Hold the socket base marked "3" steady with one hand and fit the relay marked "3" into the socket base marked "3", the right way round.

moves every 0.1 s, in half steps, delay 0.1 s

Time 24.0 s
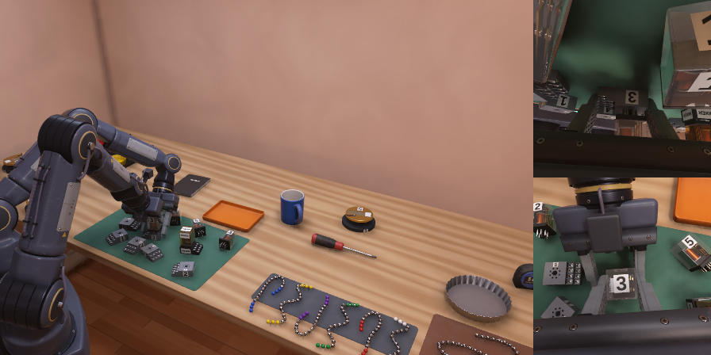C527 R411696553512581557598500479034e397592466 L408708551486570430598500480059e360620565

R499512498
R499514498
R499516498
R499518498
R500518500
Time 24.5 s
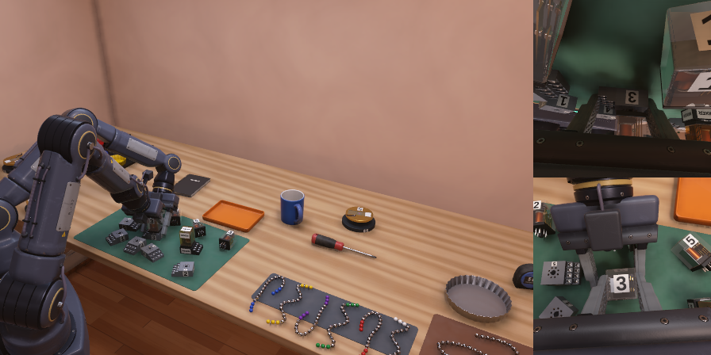C527 R411698553512581557598500479034e397592467 L408708551486570431598500480059e360620565

R500520500
hold
R499520498
R499518498
R499518498
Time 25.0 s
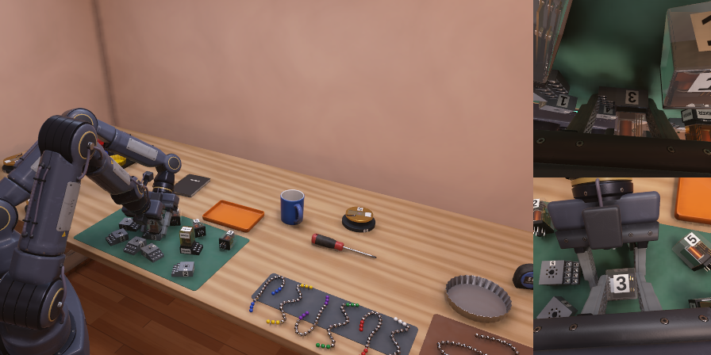C527 R411699553512581557598500479034e396592468 L408708551486571431598500480059e360620565

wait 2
R497514499
R497510499
R499504498
R499500498
R499496498
hold
R497494499
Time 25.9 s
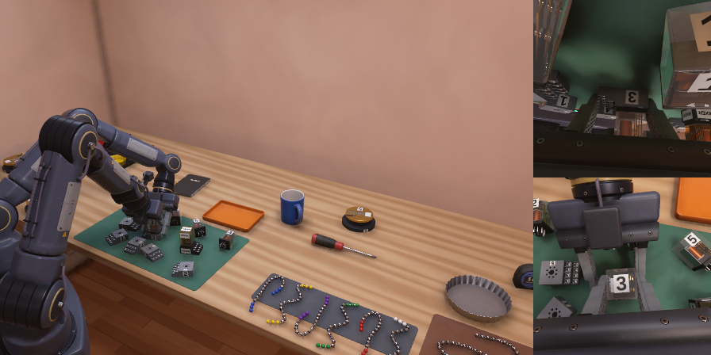C527 R411699553512582557598500479034e397592468 L408708552485570430598500479059e360620565

hold
hold
R499498498 L499498498500500500500
hold
hold
hold
R499500498500500500515 L499500498500500500515
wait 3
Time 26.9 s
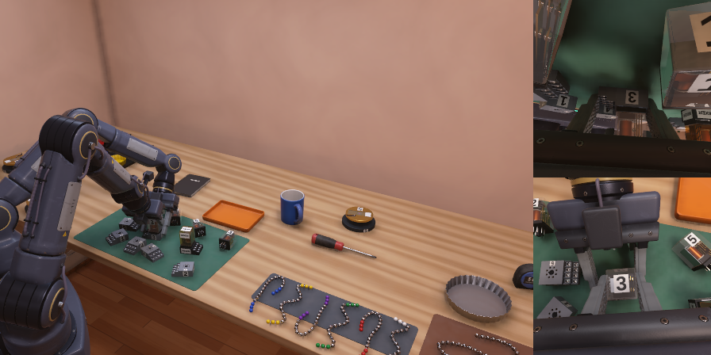C527 R411699553512582556598500479034e397592468 L408708552485570430598500479066e360620565

L499498498
hold
R499496496 L499496498
R497486493 L501494502
R496474491 L501486508
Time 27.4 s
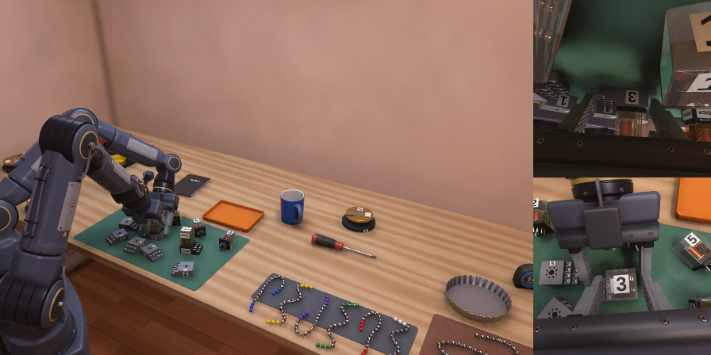C527 R411698553512582556598500479049e397592467 L408708552485570430598500479074e360620565

R497464486 L501472515
R497452480 L503456520502500499500
R495438476 L504442522
R495426476 L505430524
R496428478 L504430522
